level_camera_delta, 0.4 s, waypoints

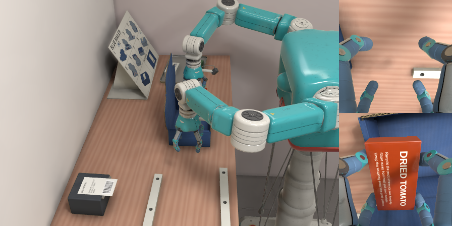R 62 919 1444, 0 100 0, -85 0 -53, 78, tips 0 -47 123, 42 0 123, 0 44 123, -44 0 123. L 30 915 1109, 0 100 1, 62 1 -79, 80, tips 0 47 123, 46 0 123, 0 -46 123, -46 0 123. Base. Camera 1928, -2 58 82, 100 4 0

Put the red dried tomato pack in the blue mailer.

R480513390499487501486t500506500i487500498m498486498r516500497 L500500500500500500499t500500500i500500500m500499500r500500500 B500500500
